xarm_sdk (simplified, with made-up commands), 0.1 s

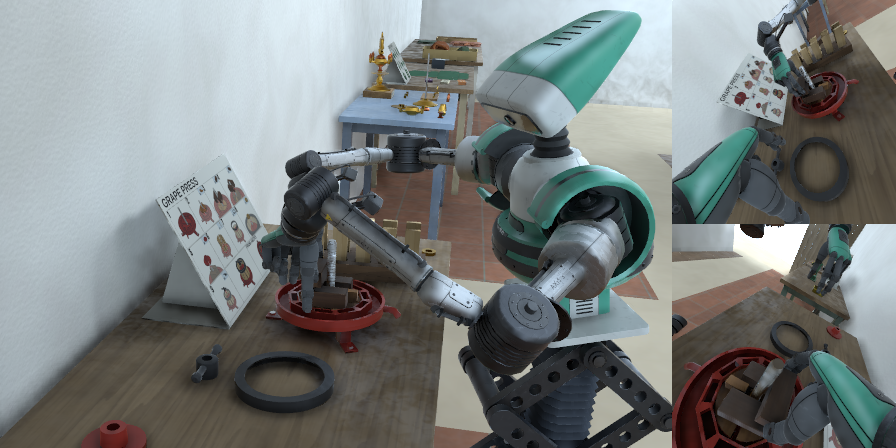R 479 -120 122, -20 4 -98, 25 97 -1, 75, tips 15 4 125, 23 94 125, 6 94 125, -10 42 56, -22 42 51. L 528 202 213, 1 0 -100, -25 97 -1, 96, tips 15 9 124, 24 -102 125, 7 -102 125, -10 -40 66, -22 -39 59. Base. Camera 565 1303 697, -8 -94 -32, -100 7 4
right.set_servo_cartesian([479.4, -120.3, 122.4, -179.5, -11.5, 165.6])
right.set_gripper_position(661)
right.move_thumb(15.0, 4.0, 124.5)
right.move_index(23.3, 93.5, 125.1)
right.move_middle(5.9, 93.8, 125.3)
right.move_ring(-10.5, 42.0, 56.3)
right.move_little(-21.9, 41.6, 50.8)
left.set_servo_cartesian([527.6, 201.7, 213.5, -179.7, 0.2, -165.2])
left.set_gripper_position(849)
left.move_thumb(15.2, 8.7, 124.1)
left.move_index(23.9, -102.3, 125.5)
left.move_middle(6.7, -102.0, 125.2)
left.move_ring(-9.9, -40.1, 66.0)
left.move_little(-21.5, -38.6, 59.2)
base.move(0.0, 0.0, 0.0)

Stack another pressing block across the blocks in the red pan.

right.set_servo_cartesian([479.7, -120.3, 117.0, -179.5, -11.5, 165.5])
right.set_gripper_position(530)
right.move_thumb(16.1, 25.1, 123.4)
right.move_index(22.8, 82.0, 125.6)
right.move_middle(5.6, 83.8, 125.0)
right.move_ring(-10.7, 42.2, 56.1)
right.move_little(-21.3, 41.1, 51.6)
left.set_servo_cartesian([527.5, 201.6, 213.6, -179.7, 0.3, -165.2])
left.set_gripper_position(845)
left.move_thumb(15.3, 8.2, 124.4)
left.move_index(24.1, -102.1, 125.3)
left.move_middle(6.7, -102.2, 125.1)
left.move_ring(-9.9, -40.1, 65.6)
left.move_little(-21.3, -38.6, 59.2)
